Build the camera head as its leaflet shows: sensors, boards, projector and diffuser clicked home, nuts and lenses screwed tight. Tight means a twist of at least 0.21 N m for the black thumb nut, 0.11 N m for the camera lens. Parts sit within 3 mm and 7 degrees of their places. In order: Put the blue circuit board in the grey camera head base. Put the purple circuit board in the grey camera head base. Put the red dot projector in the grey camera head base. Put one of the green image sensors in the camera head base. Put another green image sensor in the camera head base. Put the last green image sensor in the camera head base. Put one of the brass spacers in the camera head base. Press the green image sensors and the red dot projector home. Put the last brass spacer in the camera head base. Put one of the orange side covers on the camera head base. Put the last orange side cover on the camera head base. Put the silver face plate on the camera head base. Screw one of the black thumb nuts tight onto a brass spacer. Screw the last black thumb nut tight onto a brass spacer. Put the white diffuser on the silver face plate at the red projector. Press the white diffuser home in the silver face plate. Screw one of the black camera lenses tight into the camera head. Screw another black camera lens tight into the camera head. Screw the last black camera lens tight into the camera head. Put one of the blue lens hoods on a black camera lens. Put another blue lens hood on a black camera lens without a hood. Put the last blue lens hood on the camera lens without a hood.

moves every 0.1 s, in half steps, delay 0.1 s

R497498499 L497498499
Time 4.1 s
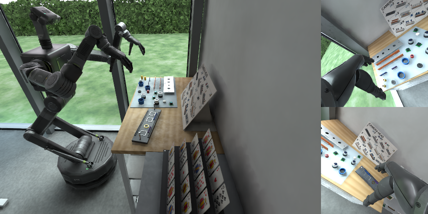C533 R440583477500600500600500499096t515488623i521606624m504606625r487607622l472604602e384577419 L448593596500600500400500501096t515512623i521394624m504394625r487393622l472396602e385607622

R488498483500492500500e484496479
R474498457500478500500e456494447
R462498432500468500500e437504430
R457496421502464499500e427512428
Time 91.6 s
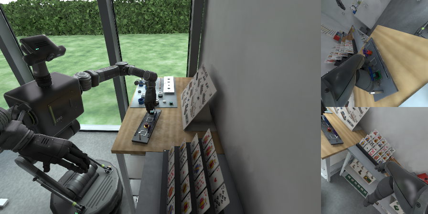C533 R423604331501600500599499515096t515488623i521606624m504606625r487607622l472604602e349608301 L480649472518598492523504597022t516476625i514423626m507456574r490460564l478460558e425607552

L497430517501496502500i501507500r500500502
L499444551502488505500
L503460584502482510500i500502499
L505476608503476512500
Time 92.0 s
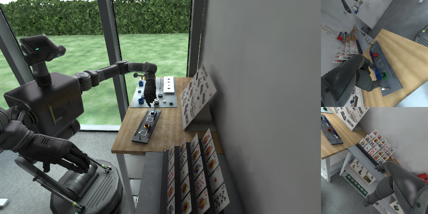C533 R423603331501600500599499515096t515488623i521606624m504606625r487607622l472604602e349608301 L480636479516598494518503598018t515476624i515430626m507456574r490460566l478460559e421605555

L507490616503474512500
L506506618503474512500
L506520614503476512500
L506526614504474514500
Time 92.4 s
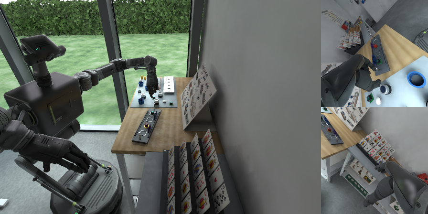C533 R423603331501600500599499515096t515488623i521606624m504606625r487607622l472604602e349608301 L481636502509600498500502600018t515476624i515431625m507456574r490460566l478460559e412603560

L505530608503476512500
L503534593502480510500
L501530565501486506500
L500518533500492504500
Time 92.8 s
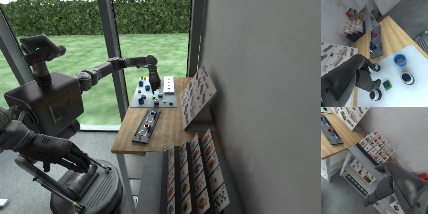C533 R423603331501600500599499515096t515488623i521606624m504606625r487607622l472604602e349608301 L482643522501600500485501599018t515476624i515431625m507456574r490460566l478460559e407602562

L500504509
hold
L499496498502500499500
hold
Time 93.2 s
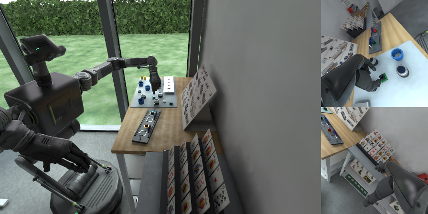C533 R423603331501600500599499515096t515488623i521606624m504606625r487607622l472604602e349608301 L482644524500600499482500598018t515476624i515431625m507456574r490460566l478460559e407602563

hold
hold
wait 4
L497518499
L497536499
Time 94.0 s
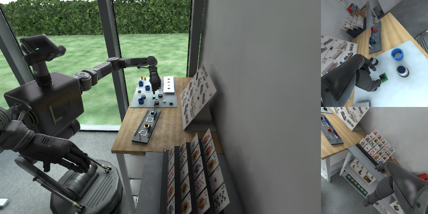C533 R423603331501600500599499515096t515488623i521606624m504606625r487607622l472604602e349608301 L482644524500600500482500598018t515476624i515431625m507456574r490460566l478460559e407602563

L497542499
L500536500
L500528500
L497522499
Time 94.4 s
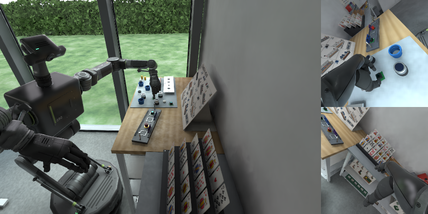C533 R423603331501600500599499515096t515488623i521606624m504606625r487607622l472604602e349608301 L483652524500600500482500598018t515476624i515431625m507456574r490460566l478460559e407603563

L497512499
hold
hold
hold
